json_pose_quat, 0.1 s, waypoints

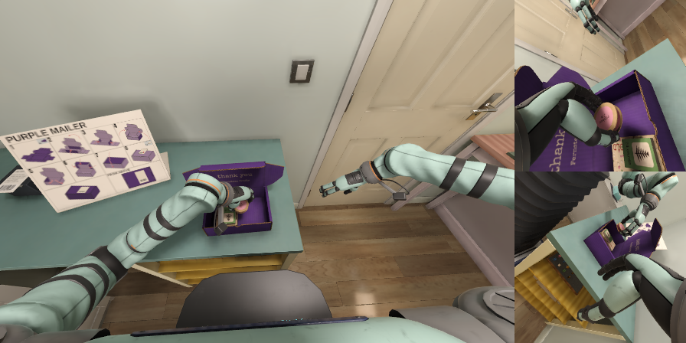R 380 -278 138, 21 0 -98, -3 100 0, 63, tips 12 1 105, 17 77 106, 3 77 105. L 358 33 131, 14 9 -99, -53 85 0, 40, tips 13 -10 104, 18 -63 105, 4 -62 105. Base. Head -3 49. Camera 89 -3 623, 63 -3 -77, -5 -100 0
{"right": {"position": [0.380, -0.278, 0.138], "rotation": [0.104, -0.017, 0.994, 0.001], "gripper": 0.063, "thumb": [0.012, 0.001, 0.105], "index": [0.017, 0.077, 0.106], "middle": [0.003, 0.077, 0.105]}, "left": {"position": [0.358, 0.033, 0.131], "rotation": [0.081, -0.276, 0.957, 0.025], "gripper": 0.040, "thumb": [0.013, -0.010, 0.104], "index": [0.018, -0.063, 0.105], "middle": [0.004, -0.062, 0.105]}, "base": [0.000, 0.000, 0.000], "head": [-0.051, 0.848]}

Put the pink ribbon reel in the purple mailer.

{"right": {"position": [0.381, -0.280, 0.137], "rotation": [0.104, -0.017, 0.994, 0.000], "gripper": 0.064, "thumb": [0.013, 0.001, 0.105]}, "left": {"position": [0.356, 0.019, 0.120], "rotation": [0.071, -0.276, 0.958, 0.023], "gripper": 0.026, "thumb": [0.014, -0.024, 0.103], "index": [0.018, -0.055, 0.103], "middle": [0.004, -0.057, 0.103]}}
